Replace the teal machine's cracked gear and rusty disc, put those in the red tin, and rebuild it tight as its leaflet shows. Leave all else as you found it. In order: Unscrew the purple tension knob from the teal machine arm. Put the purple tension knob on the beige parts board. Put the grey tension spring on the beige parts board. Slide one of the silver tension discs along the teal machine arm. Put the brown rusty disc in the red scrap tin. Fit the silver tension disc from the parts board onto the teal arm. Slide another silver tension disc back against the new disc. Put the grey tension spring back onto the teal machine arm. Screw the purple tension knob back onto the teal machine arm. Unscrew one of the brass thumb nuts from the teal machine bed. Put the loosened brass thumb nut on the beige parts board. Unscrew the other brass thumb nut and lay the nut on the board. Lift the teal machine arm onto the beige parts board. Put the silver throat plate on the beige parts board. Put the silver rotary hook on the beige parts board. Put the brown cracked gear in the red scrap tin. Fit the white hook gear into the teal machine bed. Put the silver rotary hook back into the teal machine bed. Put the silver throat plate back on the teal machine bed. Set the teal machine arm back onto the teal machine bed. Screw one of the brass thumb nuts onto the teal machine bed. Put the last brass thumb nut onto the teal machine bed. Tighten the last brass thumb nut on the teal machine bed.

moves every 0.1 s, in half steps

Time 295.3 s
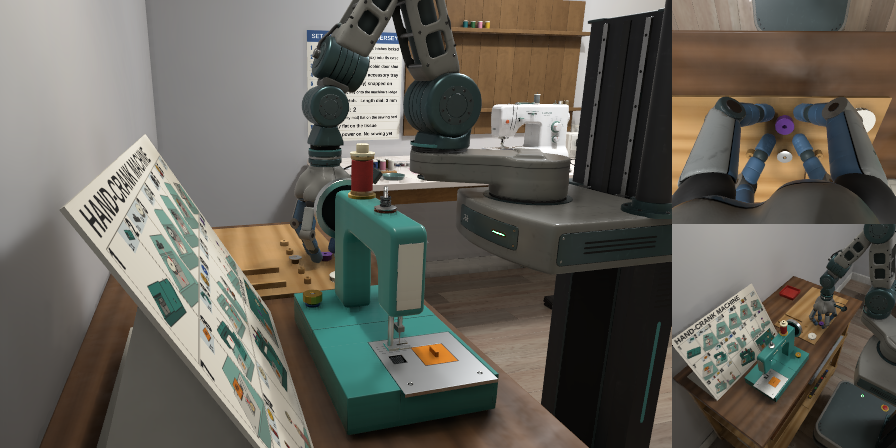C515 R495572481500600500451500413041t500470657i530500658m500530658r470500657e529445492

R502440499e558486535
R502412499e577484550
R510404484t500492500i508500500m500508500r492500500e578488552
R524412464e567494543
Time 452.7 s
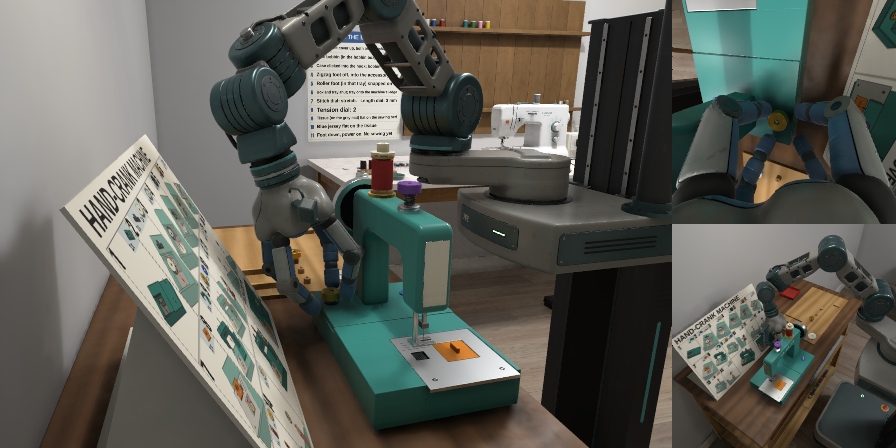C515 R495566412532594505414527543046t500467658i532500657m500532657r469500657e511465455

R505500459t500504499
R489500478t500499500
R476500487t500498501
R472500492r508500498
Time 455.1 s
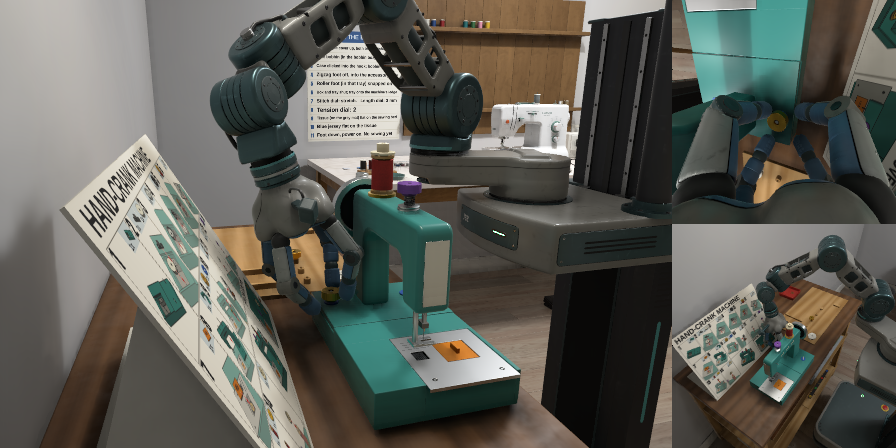C515 R495566412532594505414527543046t500467658i532500657m500532657r469500657e511465455

R505500459
R486500478t500499500
R476500487
R474500491t500497501r508500498
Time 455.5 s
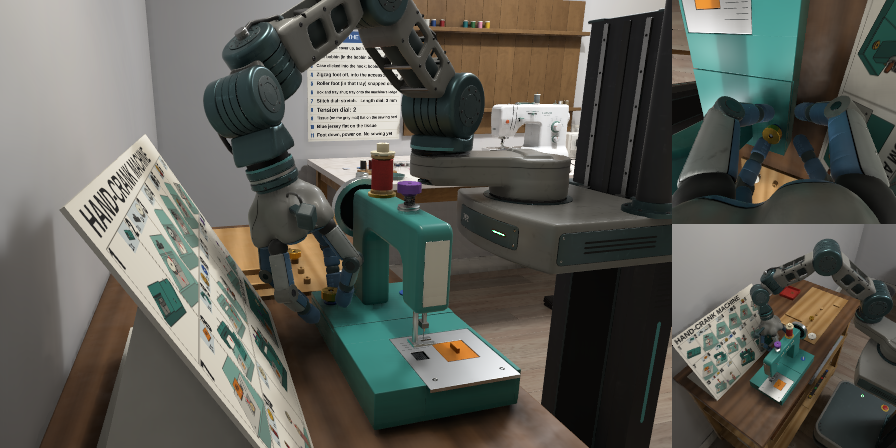C515 R494566407533594506414527543043t500470657i532500657m500532657r459500660e510468450

R487500506r512500497
R498500523r516500496
R506500519r515500496
R501498507r510500497
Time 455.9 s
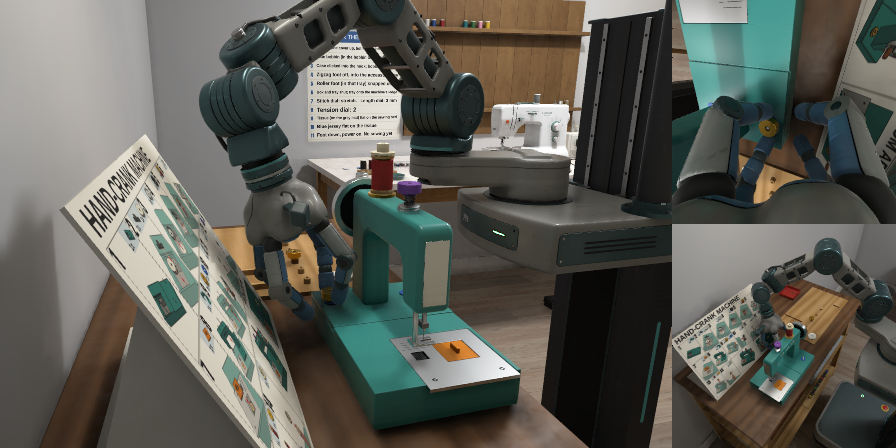C515 R493566409533594505414527542045t500468658i532500657m500532657r470500657e510467452

hold
hold
R486500509r504500498
R477500517r503500499
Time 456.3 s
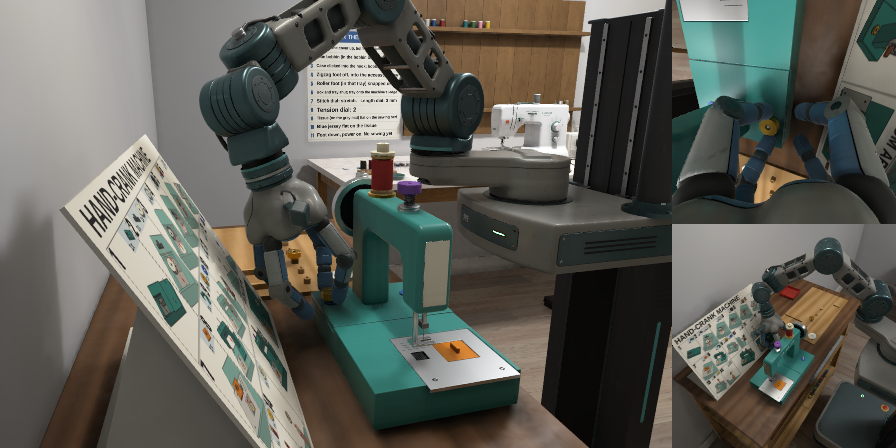C515 R492566410532594505413527542046t500467658i532500657m500532657r473500656e509467453

R488500520r499500500
R508500519t500506498r495500501
R522500520t500509498r495500502
R525500518t500510497
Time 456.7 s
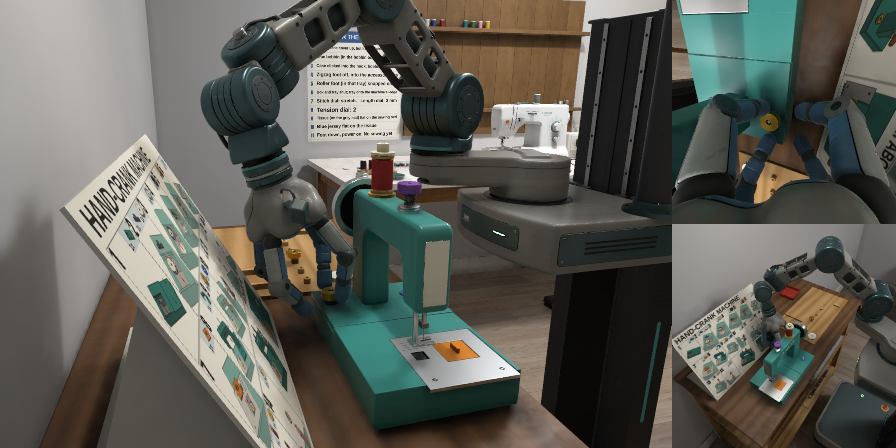C515 R493566412532594505414527542050t500463659i532500657m500532657r470500656e510466454

R522500489t500510497r498500501
R517502462t500508497
R505500459r499500500
R489500478t500498501
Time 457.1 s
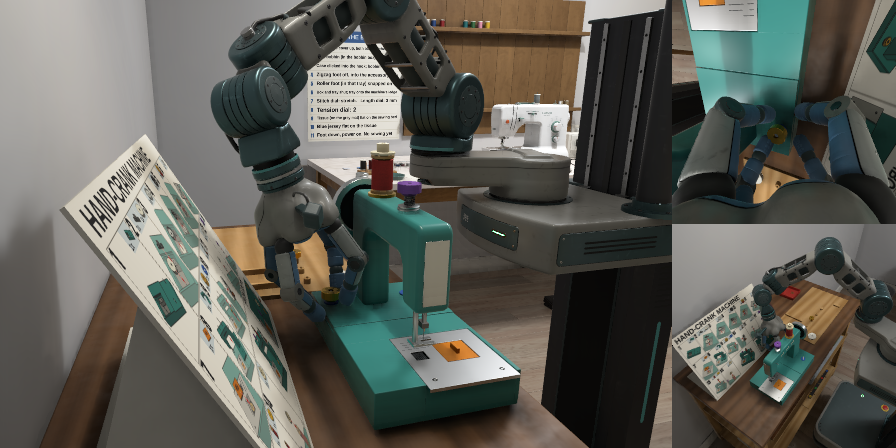C515 R496566407533594506414527542041t500472656i532500657m500532657r465500658e511466451

R476500487t500496502
R472500492r508500498
R472500513r512500497
R477500538t500499500r515500496e493498532
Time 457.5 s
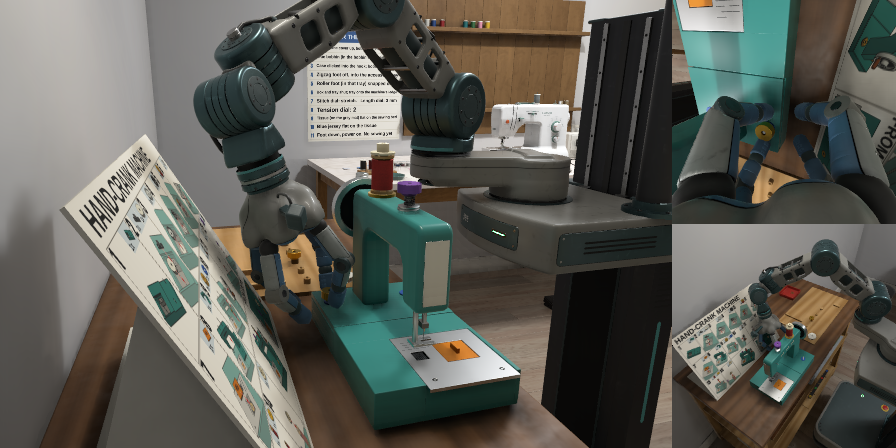C515 R492566406533594506414527542044t500469657i532500657m500532657r459500660e509468450

R495500538r512500497e502494533
R515498527r501500500e508488519
R526500525t500504499r497500501e514484517
R524498519t500506498e513488512
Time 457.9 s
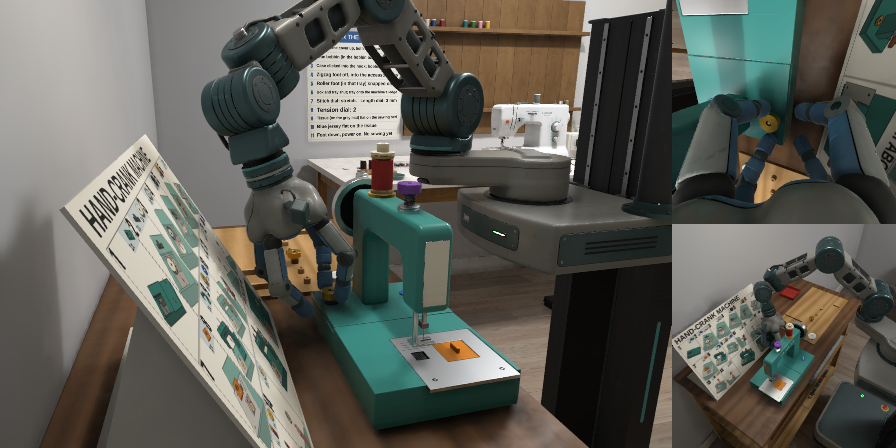C515 R493566412532595505414527543050t500463659i532500657m500532657r471500657e510466454

R521500490t500507498e509496492
R520500462t500507498e506506476
R506500461
R486500478t500499500
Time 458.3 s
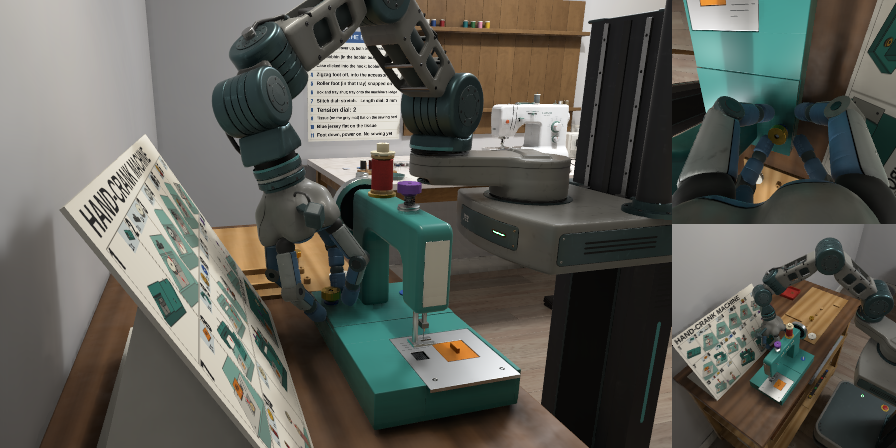C515 R497566408533594506414527542043t500470657i532500657m500532657r467500658e511467452

R476500487t500498501
R472500492r508500498
R472500513t500499501r511500497
R477500538r515500496
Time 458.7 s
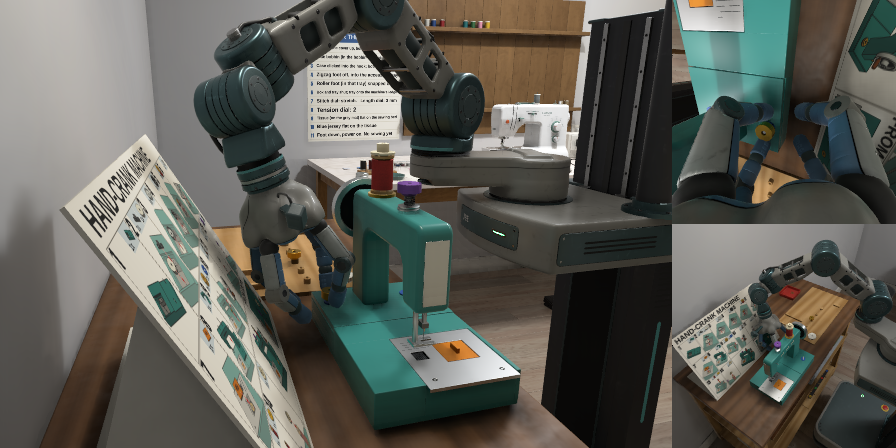C515 R492566406533594506414527542044t500469657i532500657m500532657r459500660e509469451

R494500539
R515500527r502500499
R526500525r498500501
R525498521t500506498r497500501
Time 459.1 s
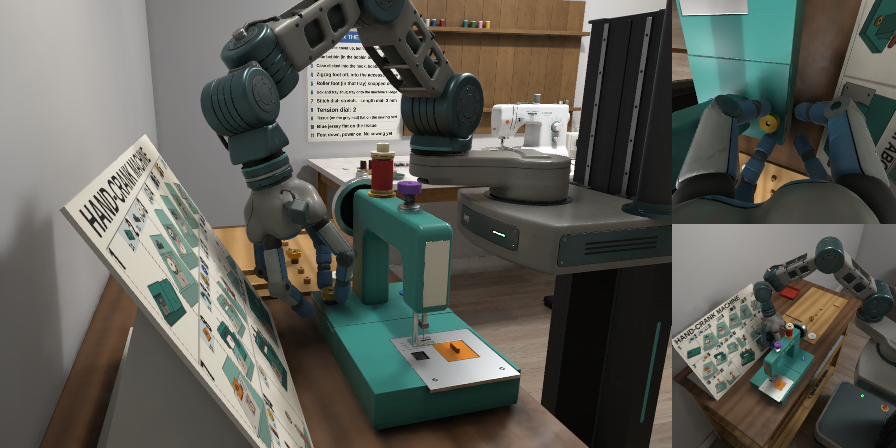C515 R493566411532594505414527542050t500463659i532500657m500532657r471500656e510466455

R521500490t500507497r497500501
R519500460t500507497
R506500461t500503499
R488500479t500499501
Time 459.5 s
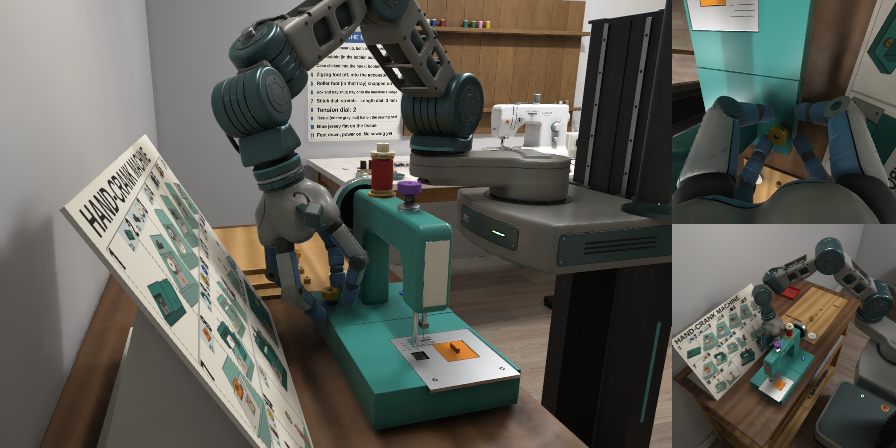C515 R497566408533594506414527542043t500470656i532500657m500532657r467500658e511466451

R476500487r504500499
R472500492t500498501r508500498
R472500513r511500497
R475500539r515500496
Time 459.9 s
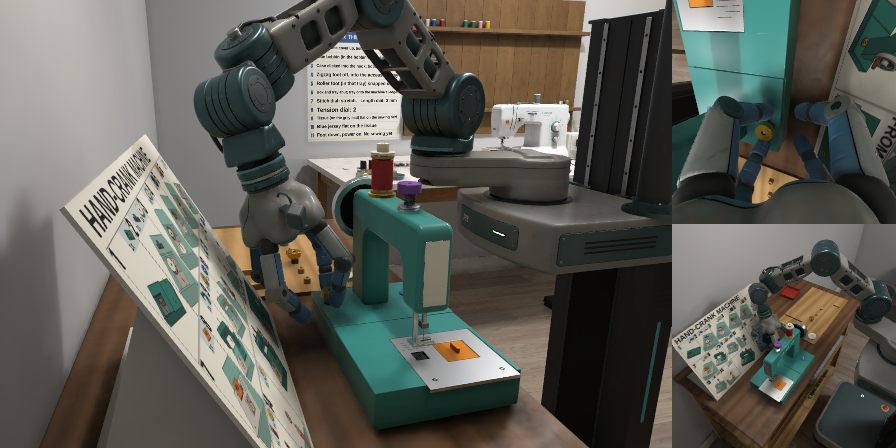C515 R491566407533594506414527542045t500468657i532500657m500532657r462500659e509468451

R494500539r511500497
R516500525r502500500
R528500526t500504499r498500501
R525498521t500506498r496500501
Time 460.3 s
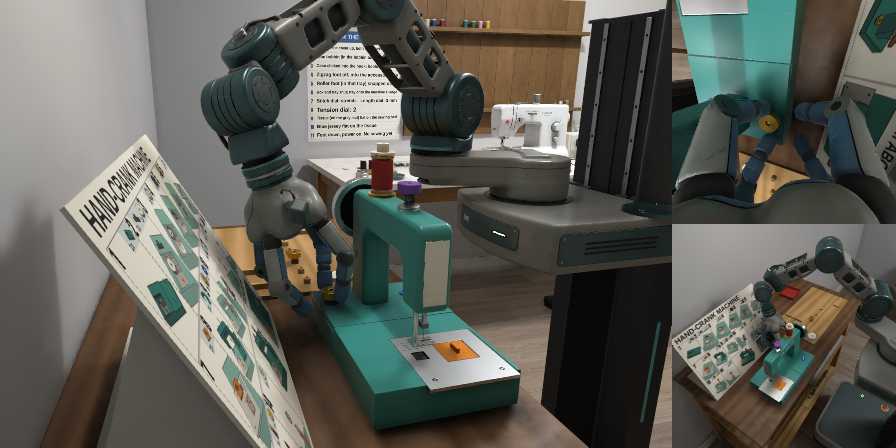C515 R494566412532594505414527542050t500463659i532500657m500532657r471500657e510466454

R519500489t500508498
R519500460t500507498e505508475
R505500459e498516476
R489500478t500499500
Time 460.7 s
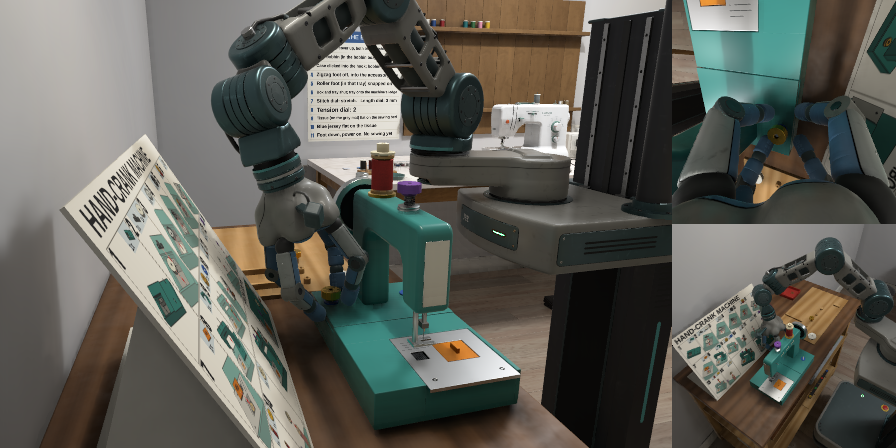C515 R496566407533594506414527542042t500471657i532500657m500532657r464500658e511467451

R476500487t500498501r504500499
R472500492r508500498
R470500515r512500497
R475500539t500499500r515500497
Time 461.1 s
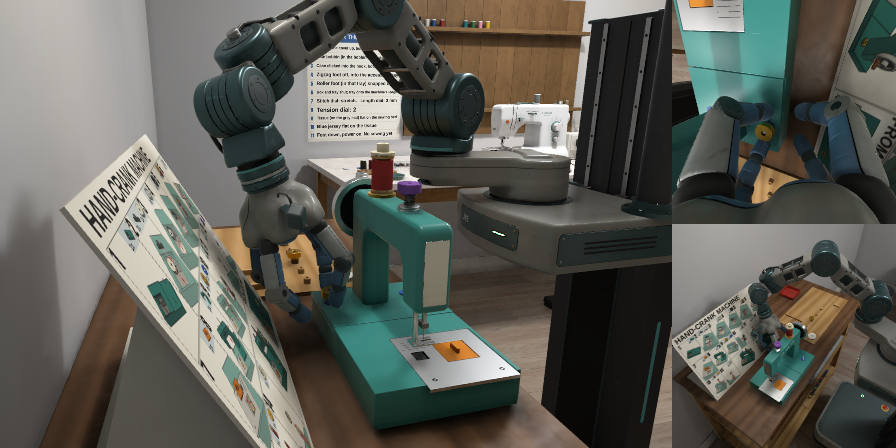C515 R491566407533594506414527542044t500469658i532500657m500532657r462500659e509469451

R494500539r512500497
R516500525r502500500
R528500526t500504499r497500501
R525498521t500506498
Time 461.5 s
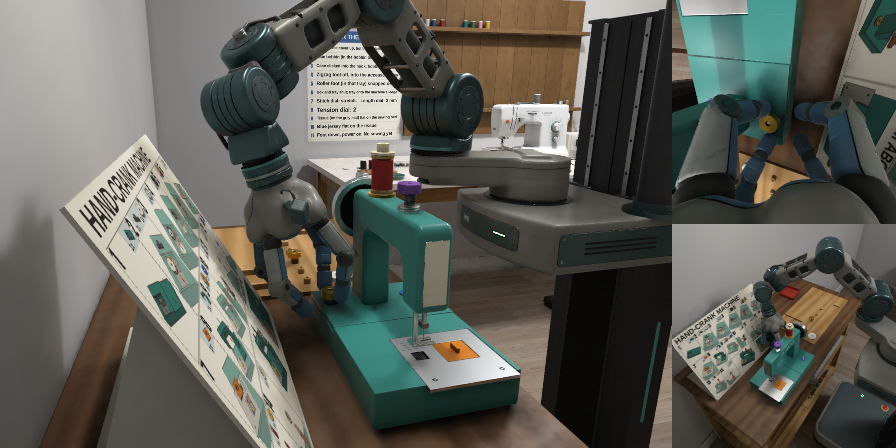C515 R493566411532594505414527542050t500463659i532500657m500532657r472500657e510466455

R522500489t500508498
R519500460t500507498
R506500461
R488500479t500499500
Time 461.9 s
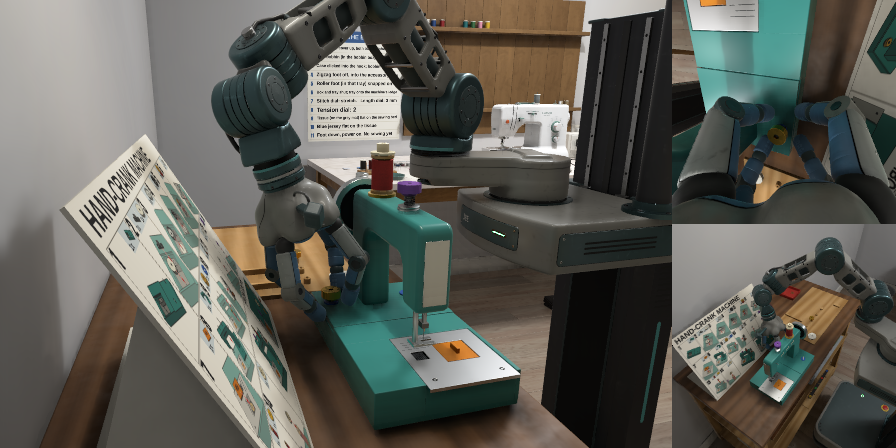C515 R497566408533594506414527542043t500470657i532500657m500532657r467500658e511466451

R476500487t500498501
R472500492r507500498
R472500513r511500497
R475500539t500499500r515500496
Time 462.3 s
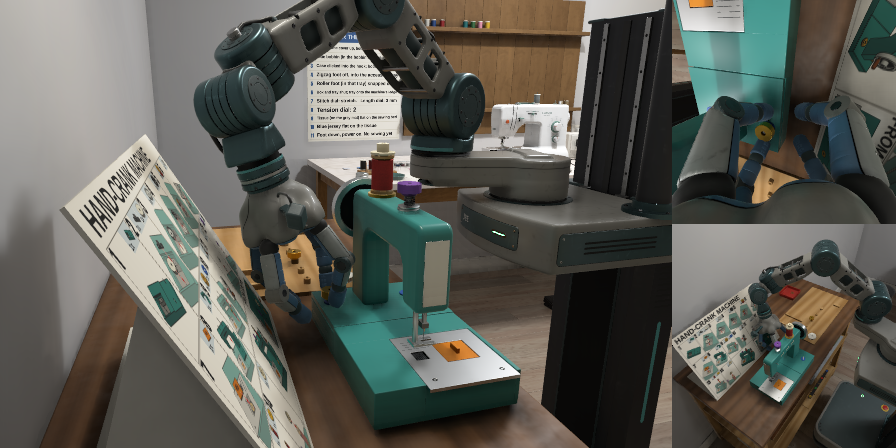C515 R491566407533594506414527542045t500468658i532500657m500532657r462500659e509468451

R494500539r512500496
R515498527r502500499e509492526
R528500526t500504499r498500501e513488518
R525500521t500506498r496500501e513488512
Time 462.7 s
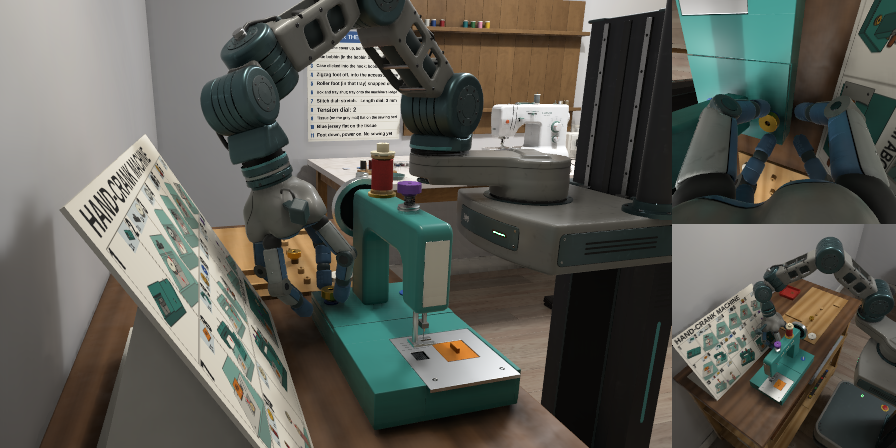C515 R493566412532594505414527542051t500462659i532500657m500532657r471500656e510466455

R521500488t500508498r497500501e509496492
R519500460t500507498e506504474
R506500461e500510472
R488500476t500499500e492512481
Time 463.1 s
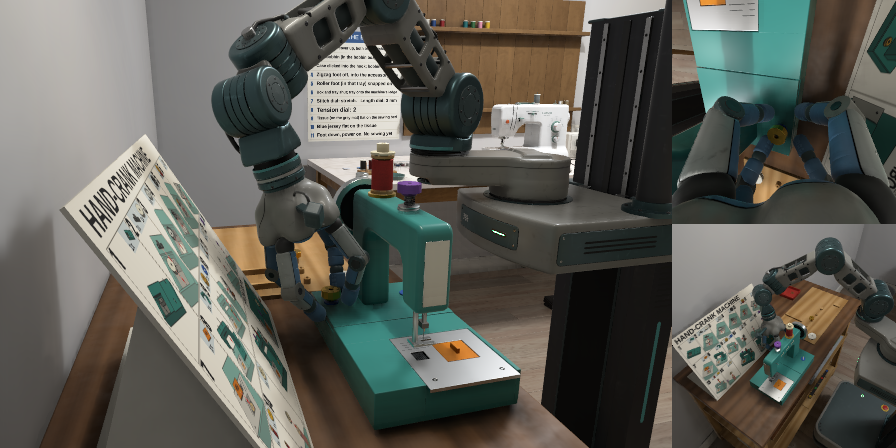C515 R497566407533594506414527542043t500470657i532500657m500532657r465500658e511467452

R476498487t500498501e487514490
R474500488r508500498
R481500490r512500497
Rr516500496
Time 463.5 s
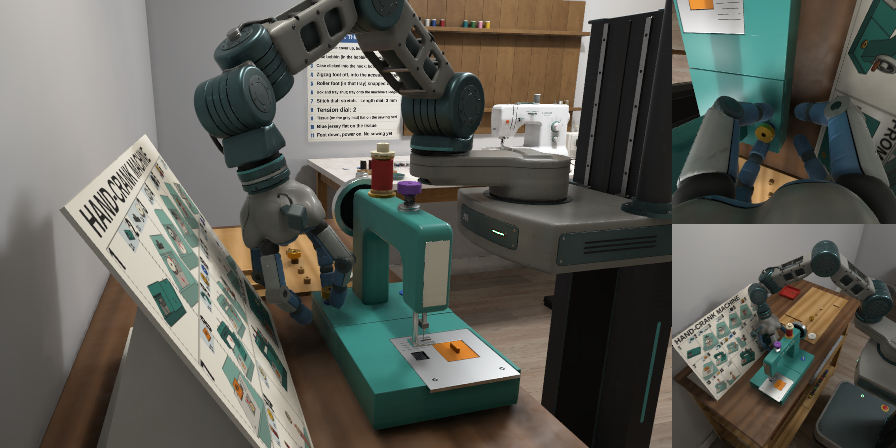C515 R493566406533594506414527543045t500468657i532500657m500532657r457500660e509469450

Rr518500496
Rr520500495
R497500497r522500494
R490500516r523500493
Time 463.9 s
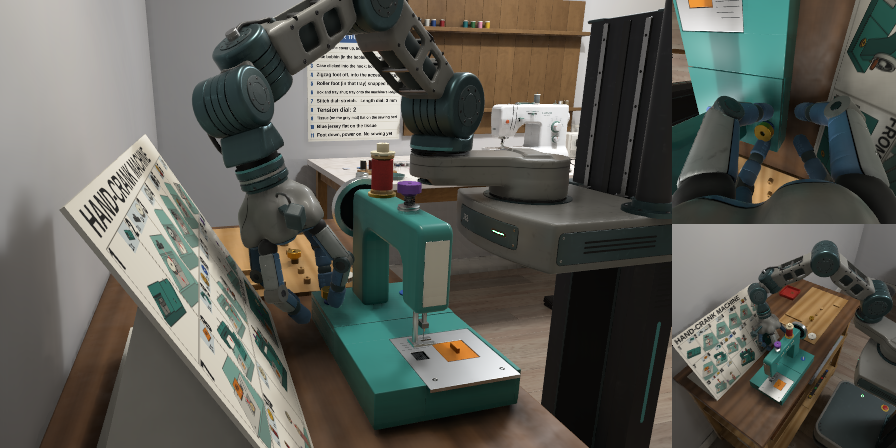C515 R492566406533594506414527542045t500468657i532500657m500532657r460500660e509469450

R486500536r523500493
R497500537r517500494
R515500527r498500501
R525500526r489500504
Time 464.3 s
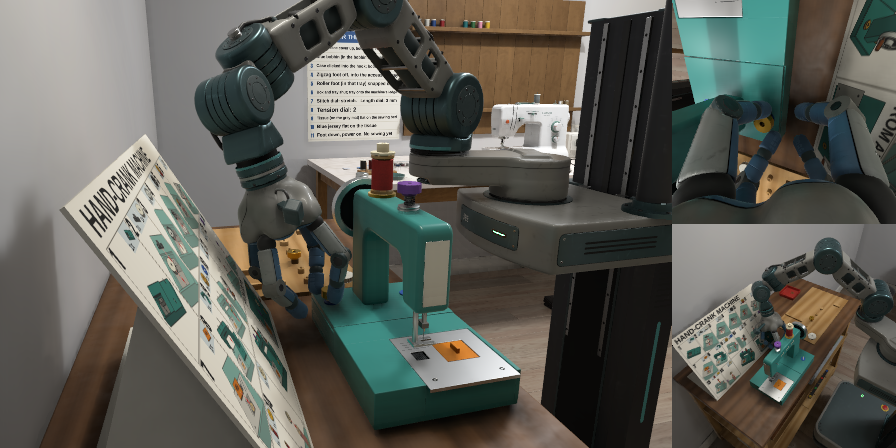C515 R492566410532595505414527542049t500464659i532500657m500532657r481500653e509467454

R524498522r487500504
R521500490t500506498
R519500460t500507498
R506500461t500503499
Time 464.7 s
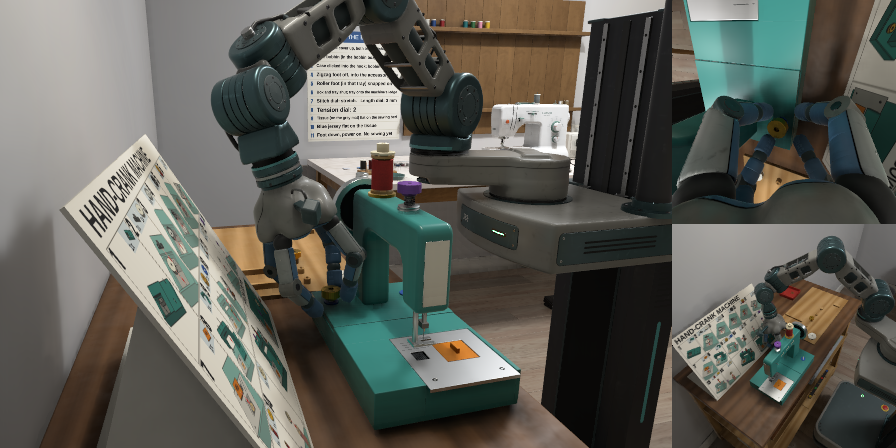C515 R496566409533594505414527542044t500469657i532500657m500532657r469500657e511466453

R488500476t500499500
R476500487
R472500492r508500498
R473500515r512500497
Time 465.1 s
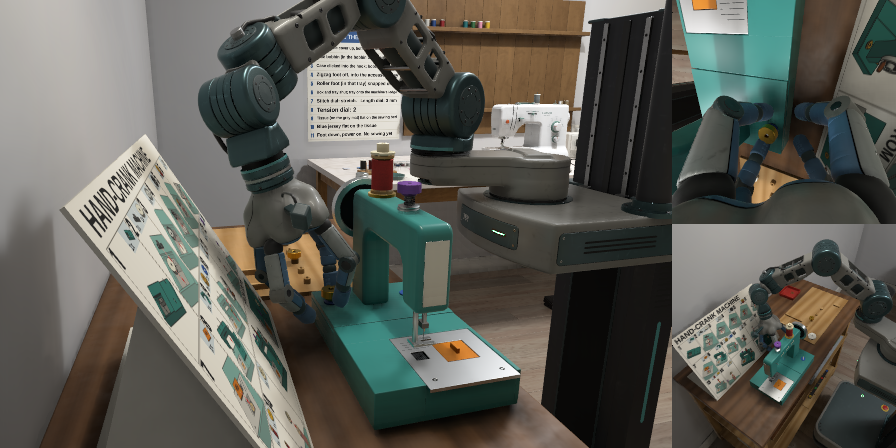C515 R494566406533594506414527543045t500468657i532500657m500532657r458500660e509468450

R475500539r515500496
R494500539r512500497
R515500527t500501500r502500500
R526500525t500505499r498500501
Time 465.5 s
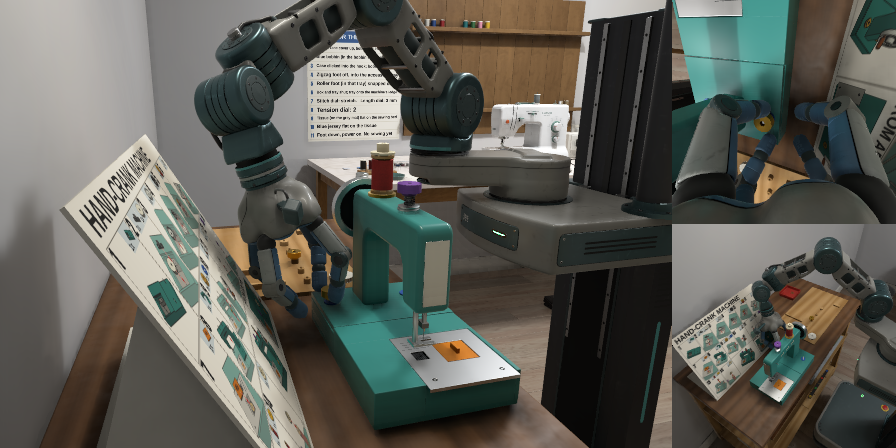C515 R492566410532595505414527542050t500463658i532500657m500532657r472500656e509467454

R524500519r496500501e513494518
R522500489t500508498
R520500462t500507498
R505500459t500504499
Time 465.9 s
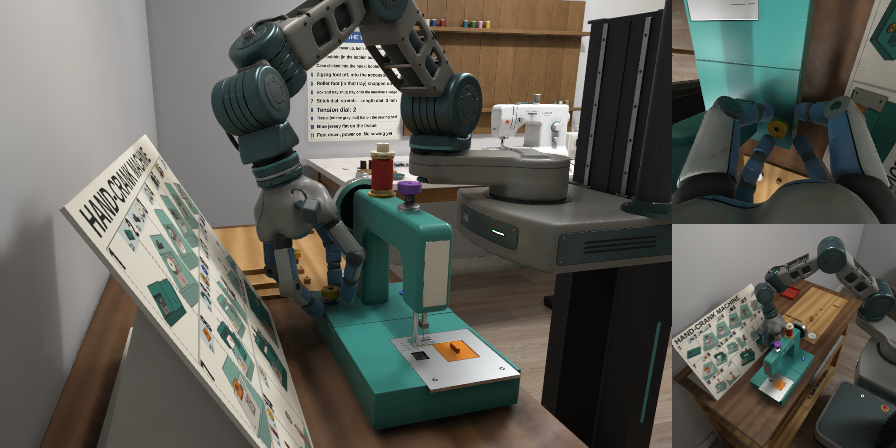C515 R496566409532594505414527542043t500470657i532500657m500532657r468500657e511467453

R486500478t500499500
R474500488
R472500492t500497501r508500498
R473500515r512500497
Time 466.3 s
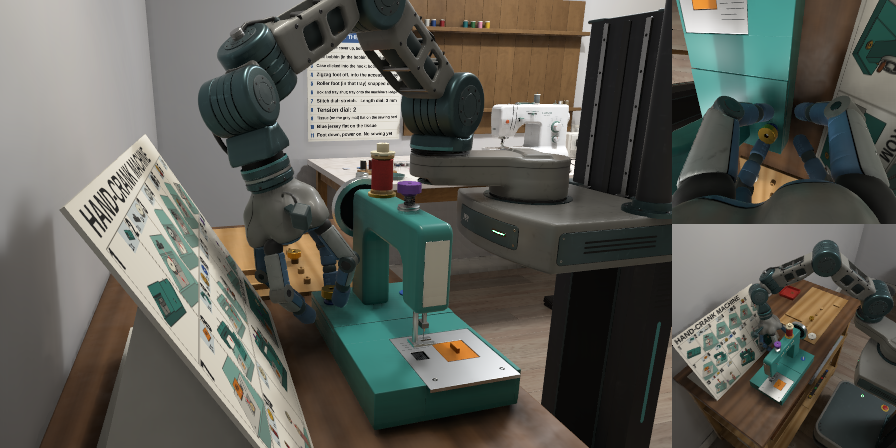C515 R494566406533594506414527542044t500469657i532500657m500532657r458500660e509469450

R475500539r515500496
R494500539r512500497
R516500525r502500500
R526500525t500505499r498500501
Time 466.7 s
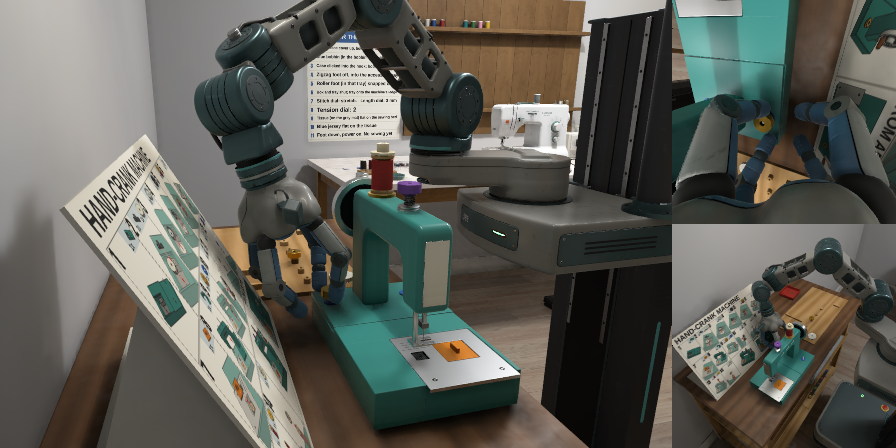C515 R492566411532594505414527542050t500463659i532500657m500532657r472500656e509467454

R524498519t500507498r496500501
R521500490t500508498
R519500460t500507498
R505500459t500503499
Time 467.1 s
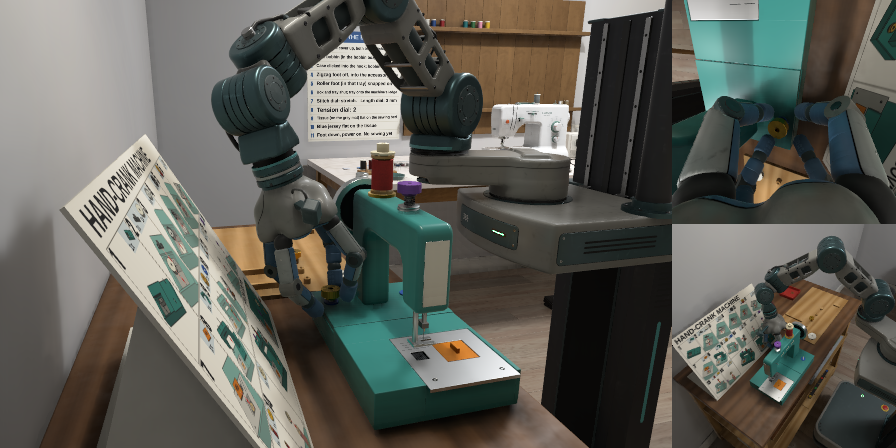C515 R496566409533594505414527542043t500470657i532500657m500532657r468500657e511466453

R488500476t500499500
R476500487t500497500
R472500492t500498501r508500498
R473500515r511500498
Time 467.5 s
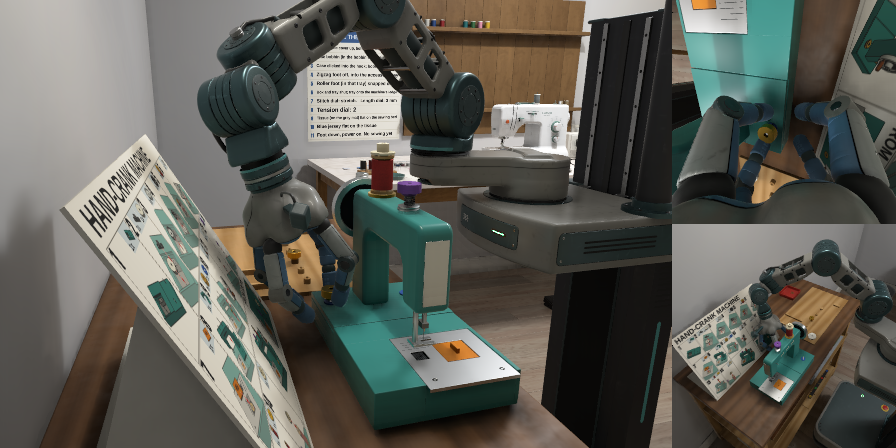C515 R493566406533594506414527542045t500468657i532500657m500532657r458500659e509469450

R480500538r514500497
R497500539
R513500525r501500499
R525502523r498500500e513492518
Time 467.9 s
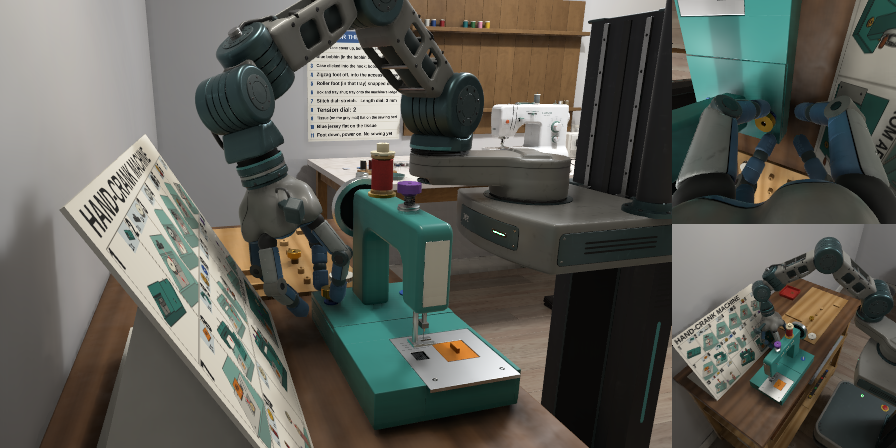C515 R491566410532594505414527542050t500463659i532500657m500532657r471500657e509467454

R523500518t500507498r497500501e513494518
R521500488t500508498
R518500459
R505502459t500503499
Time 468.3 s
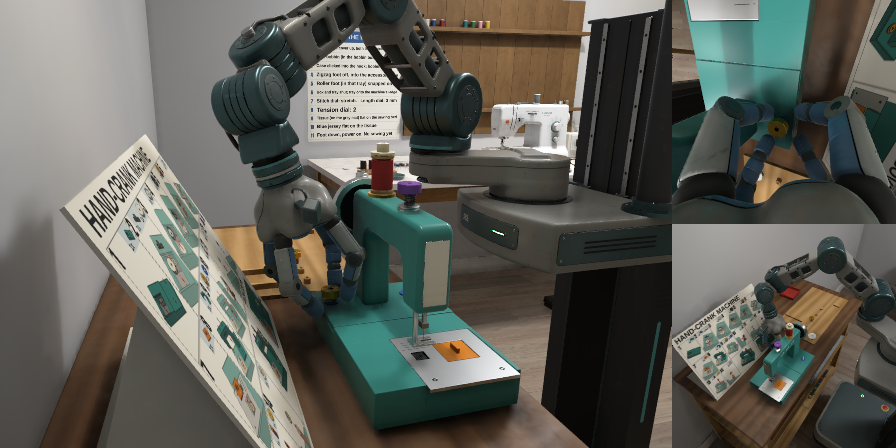C515 R496566409532594505414527542043t500470657i532500657m500532657r468500657e511467453

R489500478t500499500
R477500488t500498500
R471500490r508500498
R470500515r512500496
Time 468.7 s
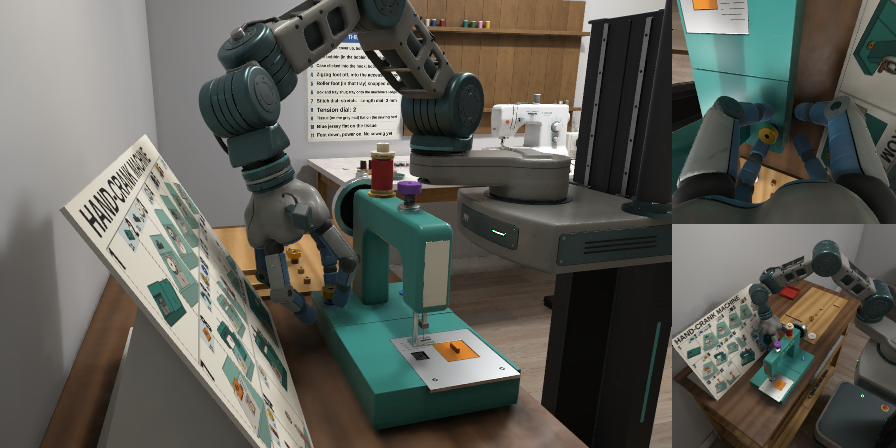C515 R493566406533594506414527542044t500469657i532500657m500532657r457500660e509469450

R475500539r516500495
R495500541
R515498527r501500500
R528500526r497500501
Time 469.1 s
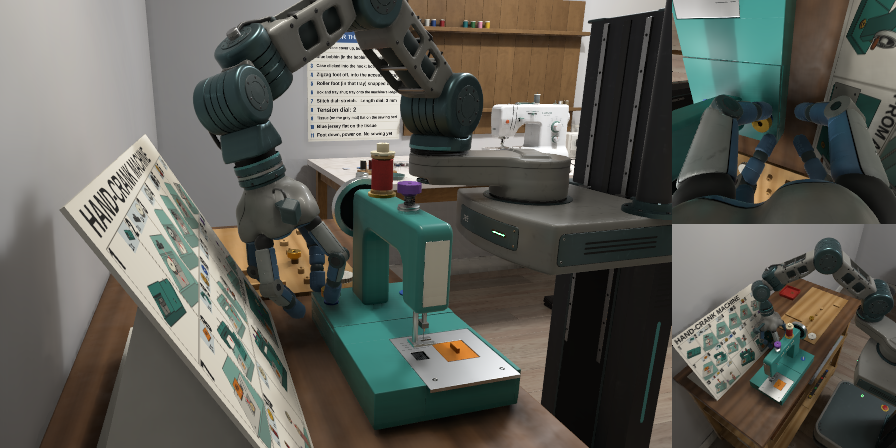C515 R491566410532595504414527543047t500466658i532500657m500532657r472500656e509467454

R531500524r496500502
R525500495t500505499
R517500462t500506499
R505500459
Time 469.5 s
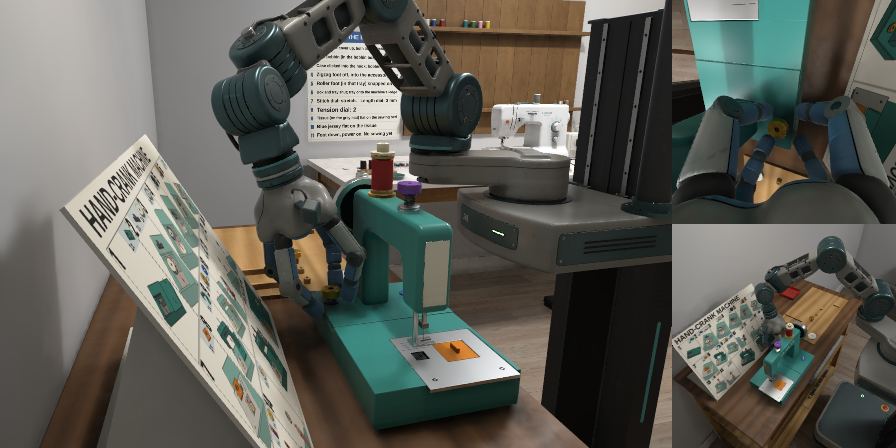C515 R496566409532594505414527543044t500469657i532500657m500532657r468500658e511466453

R488500476t500500501
R477500488t500498500r504500499
R472500492r508500498
R470500515r512500497
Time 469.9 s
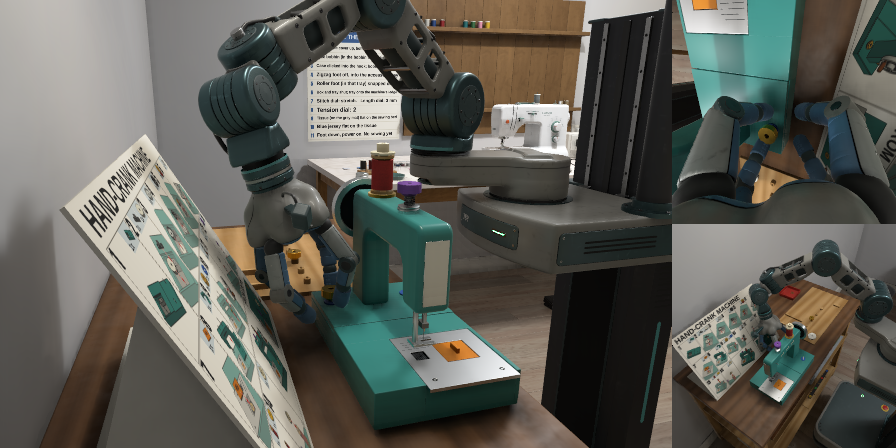C515 R493566406533594506414527543045t500468657i532500657m500532657r457500660e509469450

R477500538r516500496
R495500538r512500496
R515498527t500501500r502500499
R528500526r497500501e512492521
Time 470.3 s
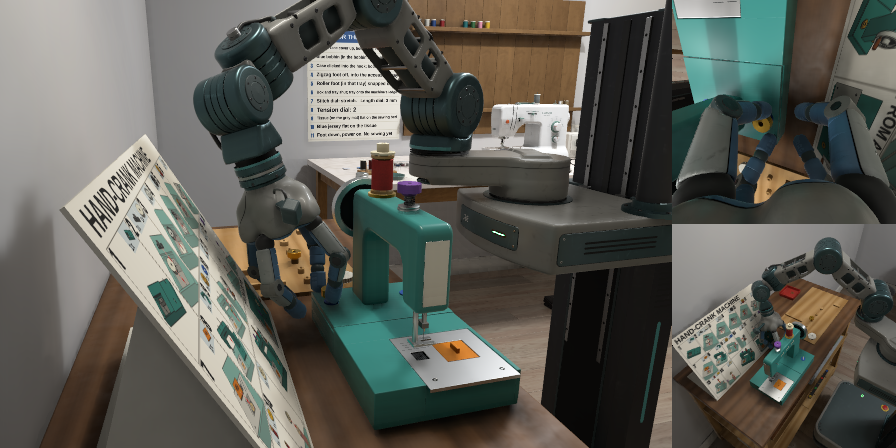C515 R490566410532595504414527543048t500465658i532500657m500532657r472500656e509467454

R527500522t500505499
R523500493r497500501
R519500460t500507498
R505500459t500503499
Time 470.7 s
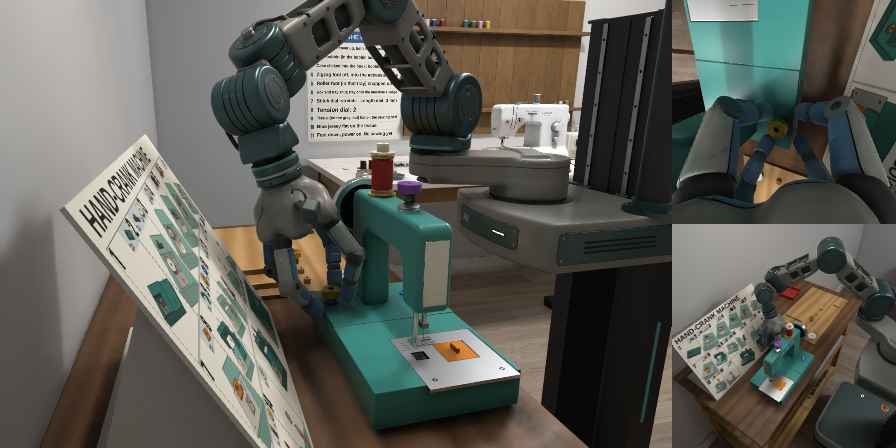C515 R496566409532594505414527543044t500469657i532500657m500532657r469500657e511467453

R488500479t500499500
R477500488
R474500488r508500498
R483500489r512500497
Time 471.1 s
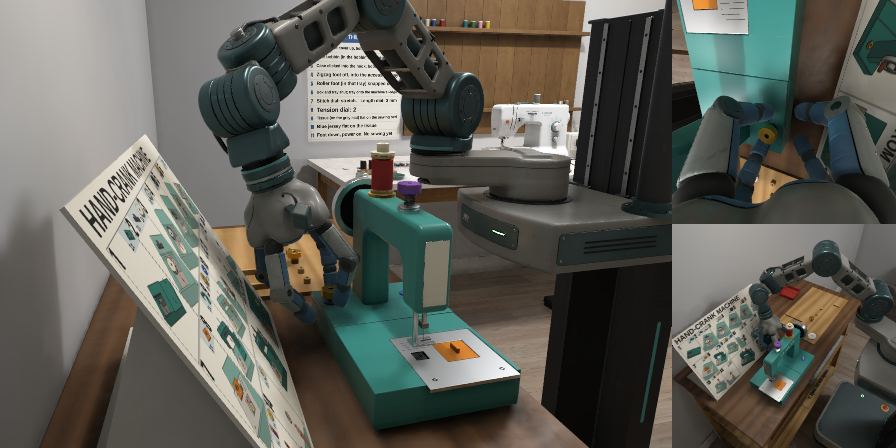C515 R493566406533594506414527542045t500469657i532500657m500532657r457500660e509469450

Rr516500496
Rr518500495
Rr520500494
R499500496r522500493
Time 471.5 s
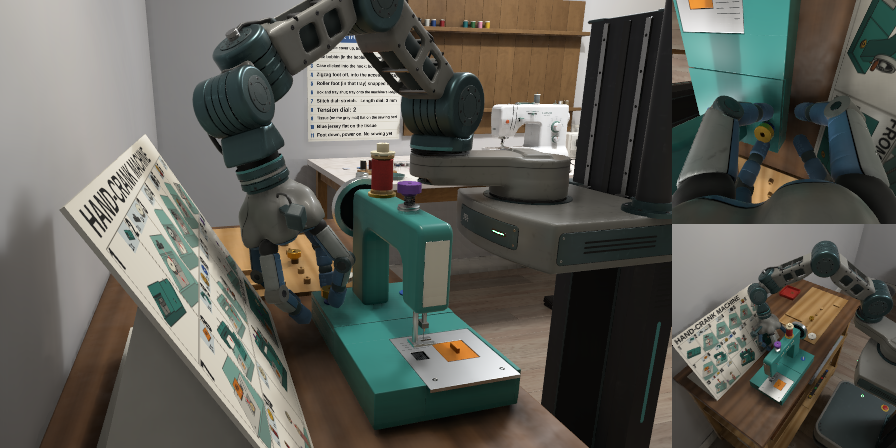C515 R492566406533594506414527542045t500468657i532500657m500532657r458500660e509470450

R502498509r524500493
R504498520500500503500t500496500i504500500m500504500r521500493
R503498516498496507500r518500493
R503496503495492512500i503500500m500503500
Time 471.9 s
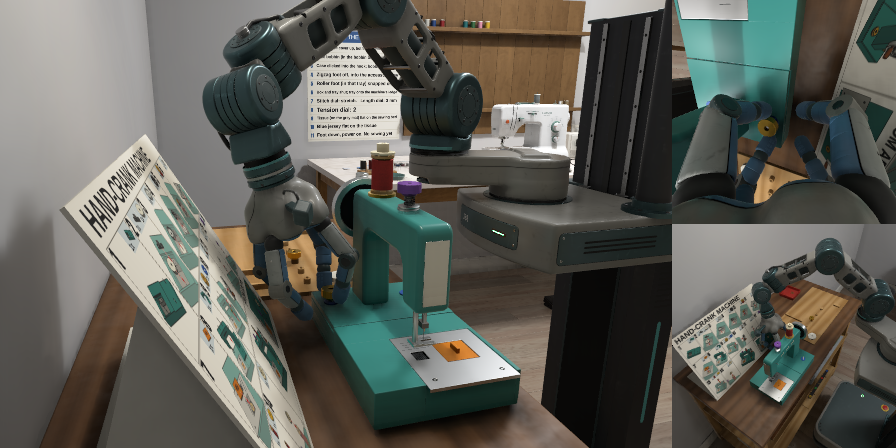C515 R493566409531595506413526541050t500466657i534500657m500534657r472500655e510468453

R500494497494490515500r507500496
R500494497494490515500r504500498
R502496496495492512500r501500499
R504498499496494508500r499500500
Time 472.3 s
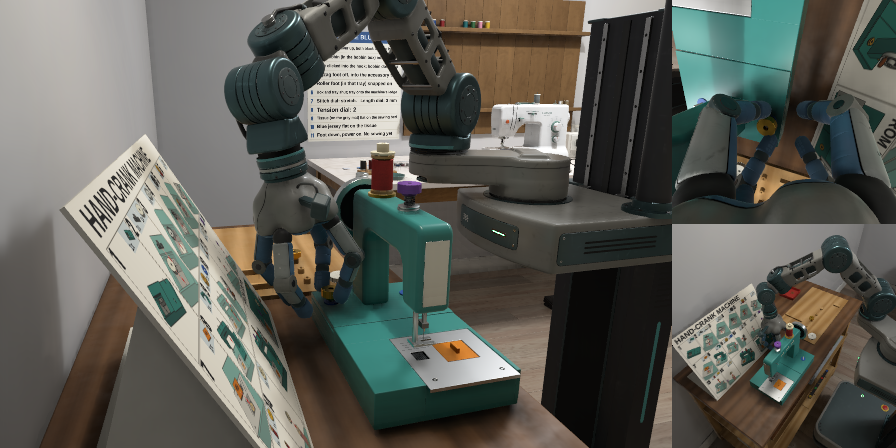C515 R493565409521598504408518534052t500464657i535500657m500535657r474500654e515464455

R504498499498496504500r498500501
Rr496500502
Rr495500502
Rt500505500i494500500m500494500r495500502
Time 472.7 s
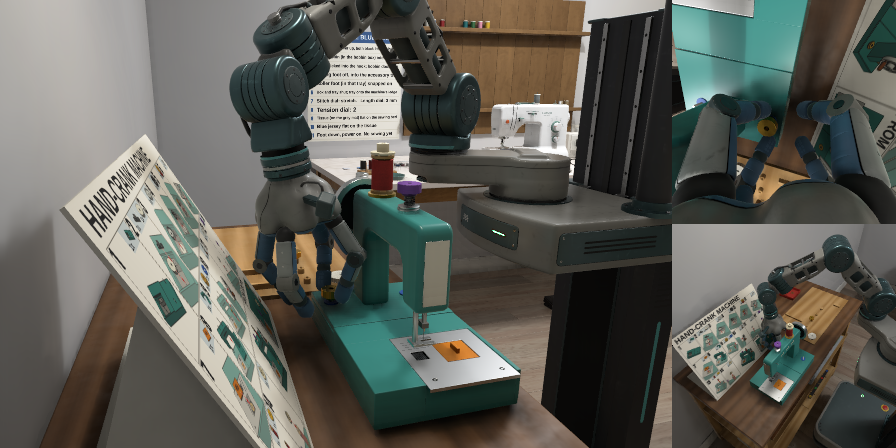C515 R493565409519598504407517532052t500464657i535500657m500535657r470500656e516463456

Rt500511500i488500500m500488500r496500502
Rt500511500i488500500m500488500
Rt500508500i489500500m500489500r498500501
Rt500500498i499500498m500499498r504500498
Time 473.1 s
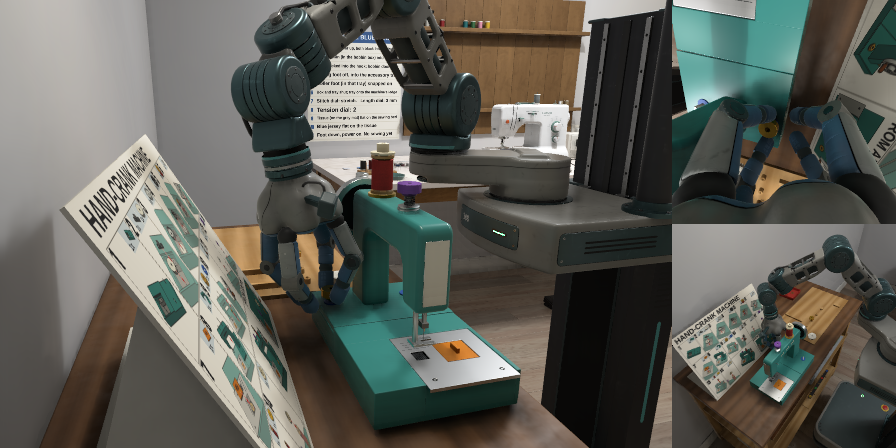C515 R493565408519598504407517532030t500473658i522500657m500523657r466500657e517463456

Rt500503497i495500496m500495496r511500496
Rt500508495i490500493m500490493r518500493
Rt500506497i494500496m500494496r510500497
Rt500507497i496500498m500496498r509500497
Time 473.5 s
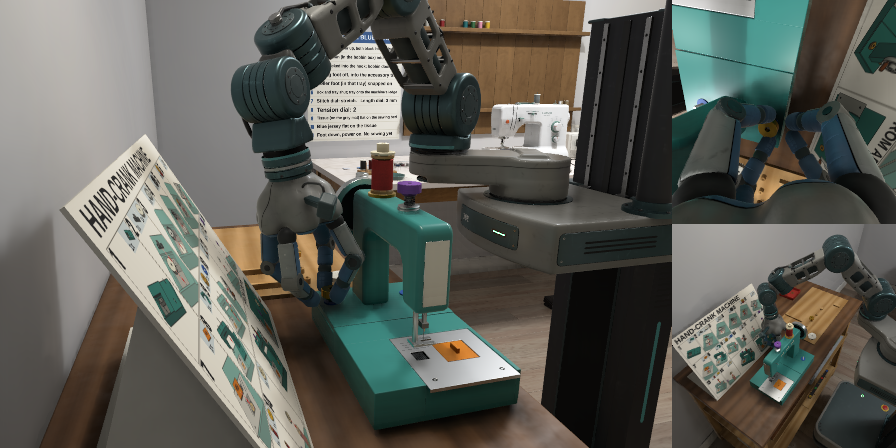C515 R493565409519598504407517533024t500473656i515500652m500515652r471500656e517463456

Rt500508497i498500499m500498499r511500496
Rt500509496i497500498m500497498r513499495
Rr513499495
Ri498500499m500498499r513499495
Rr513499495
Rr513499495
Rr513498495
Rr513498495
Rr513498495
R498498501500496500500r513498495
R499496498500492500500r513498495
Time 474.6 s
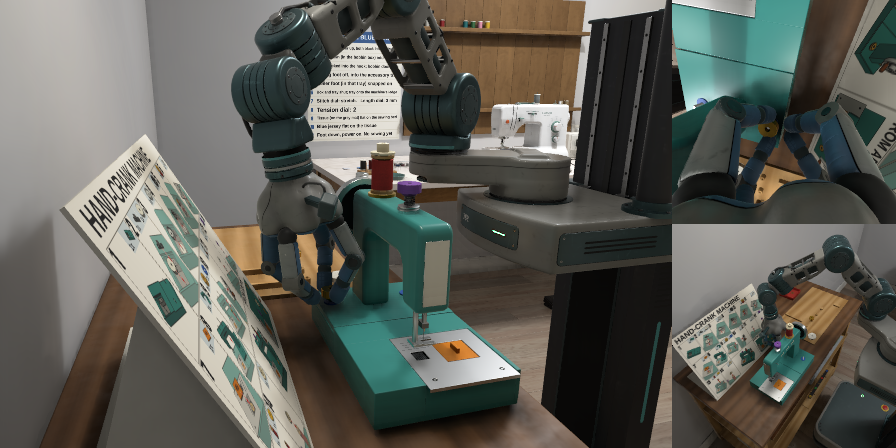C515 R493565409519598504407517532021t500473656i513500650m500513650r472500656e517463456

R499496498500488500500t500508497r512497495
R499496498500486500500t500509497r513497495
R499496498500486500500r513497495
R499496498500486500500t500508497r513497495
